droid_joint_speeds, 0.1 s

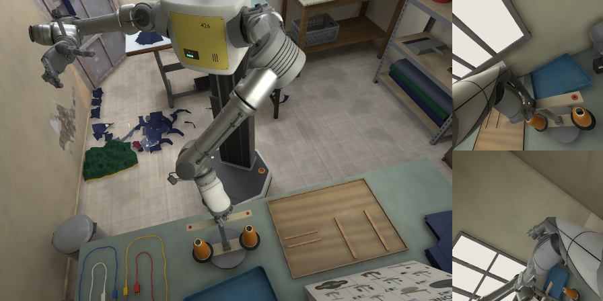R joints 26 80 -3 126 -104 22 -65, 533 -183 700, 23 97 8, 97 -22 -5, 104, tips 9 -10 133, 25 112 135, 7 113 135, -11 113 131. L joints 104 47 -125 87 -103 64 -59, 672 274 305, 0 0 -100, -58 -82 0, 12, tips 15 -30 134, 16 -68 135, 7 -48 67, -11 -47 60. Torso joints 918. Base. Camera 965 495 1104, -54 -29 -79, -37 92 -9

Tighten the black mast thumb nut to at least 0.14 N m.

[0.00, 0.00, 0.00, 0.00, 0.00, 0.00, 0.00, 0.00, 0.000, 0.000, 0.000, 0.000, 0.000, 0.000, 0.000, 0.000, 0.000, 0.000, 0.000, 0.000, 0.00, 0.00, 0.00, 0.00, 0.00, 0.00, 0.00, 1.00, 0.000, 0.053, 0.020, -0.004, -0.056, 0.021, 0.000, 0.000, 0.000, 0.000, 0.000, 0.000, 0.000, 0.000, 0.000, 0.00]
